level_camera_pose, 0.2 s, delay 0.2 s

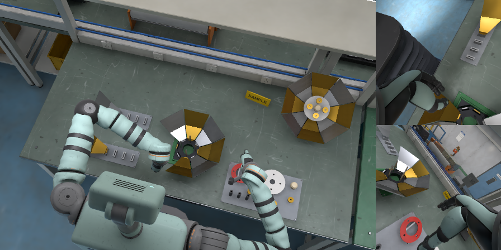R 200 1516 500, 0 100 0, 1 0 100, 81, tips 13 -10 103, 17 85 106, 3 88 105. L -127 1544 540, 27 79 55, 43 -61 67, 15, tips 13 -26 104, 20 -53 105, 5 -53 105. Base. Camera 1718, -1 91 41, 100 1 0
R550879375500600500501500600081t500500500i500500500m500500500 L468886385527579555543439567015t500500500i500500500m500500500 B500500500

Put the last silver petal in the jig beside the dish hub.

Ri500503499 L450886402537583541562445556015
